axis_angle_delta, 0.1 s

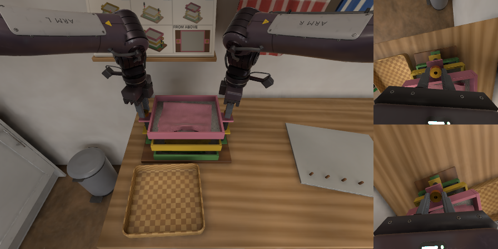R 573 -151 190, 0 0 -100, -96 28 0, 29. L 574 154 191, 0 0 -100, 96 -28 0, 27. Base. Head 0 47. Camera 137 0 593, 68 0 -73, 0 -100 0

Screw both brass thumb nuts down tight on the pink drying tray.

right position: 0.0 0.0 0.0; rotation: 0.00 0.00 -1.00 21.5; gripper: 3.9
left position: -0.1 -0.1 -0.1; rotation: 0.00 0.00 -1.00 21.5; gripper: 3.7
base: 0.0 0.0 0.0
